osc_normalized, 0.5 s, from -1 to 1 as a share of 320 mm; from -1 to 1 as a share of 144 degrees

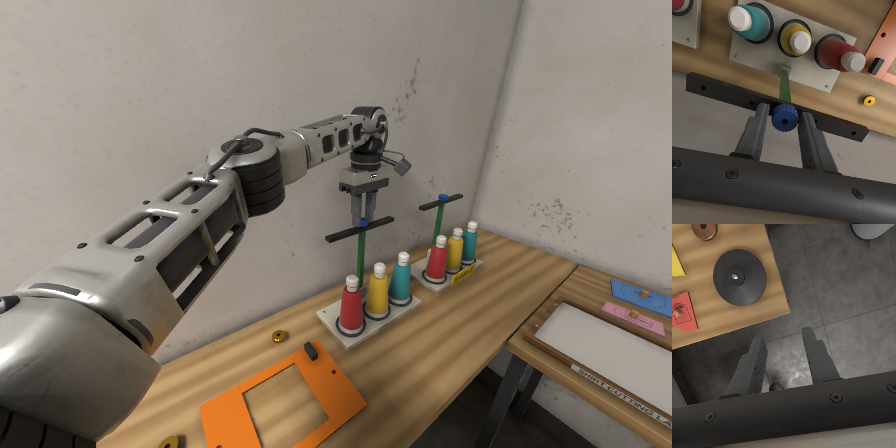R 446 -658 1010, 24 -10 -97, -41 -91 0, 38. L 602 318 1024, 0 0 -100, -97 24 0, 31. Base. Head 35 25. Camera 115 53 1266, 74 52 -42, 57 -82 0

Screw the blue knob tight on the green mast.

[0.000, 0.000, 0.000, 0.000, 0.000, 0.000, 0.32, -0.001, 0.000, 0.000, 0.000, 0.001, 0.446, 0.43, 0.000, 0.000, 0.000, 0.000, 0.000]
